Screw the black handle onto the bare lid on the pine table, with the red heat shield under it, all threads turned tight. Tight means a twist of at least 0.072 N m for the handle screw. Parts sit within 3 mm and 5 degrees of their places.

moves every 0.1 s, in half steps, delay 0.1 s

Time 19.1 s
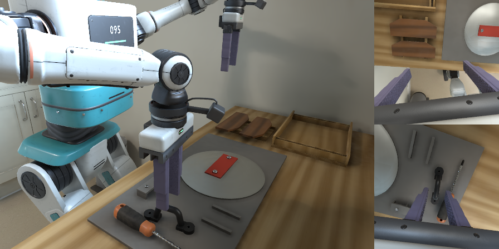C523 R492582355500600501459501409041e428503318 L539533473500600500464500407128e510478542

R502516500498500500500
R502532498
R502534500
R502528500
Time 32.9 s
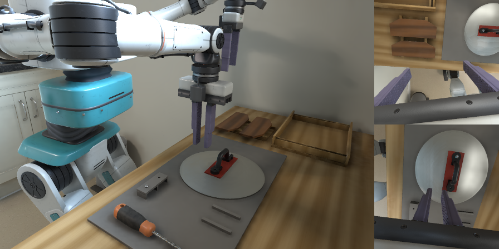C523 R508573398501600500584499445023e459501336 L539533473500600500464500407128e510478542

R411502445
R411504443
R411506443e413498445
R421522450
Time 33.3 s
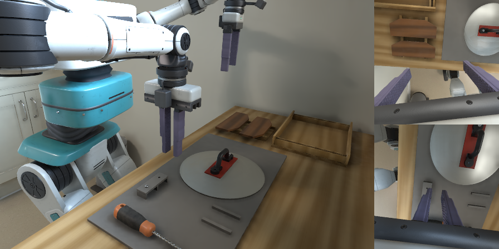C523 R488573386501600500584499445023e441501323 L539533473500600500464500407128e510478542

R446554467
R471574482
R488564493
R496544498
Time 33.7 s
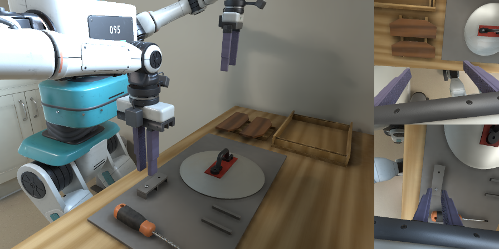C523 R477585379500600500584500445023e433507320 L539533473500600500464500407128e510478542

R500520500
hold
hold
R502512500
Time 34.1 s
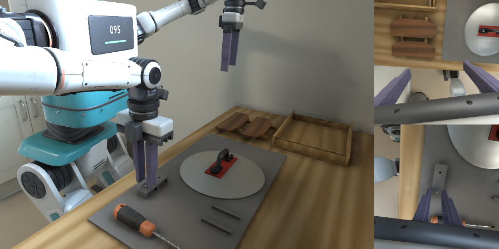C523 R477589379500600500584500445023e434509320 L539533473500600500464500407128e510478542

R502524500500498498500
R500518500
R500504500500500500500
R500500500
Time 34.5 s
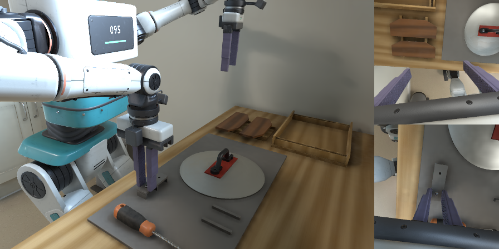C523 R478592379501600500584499446023e434510320 L539533473500600500464500407128e510478542

hold
R500500500500500500477
hold
hold
hold
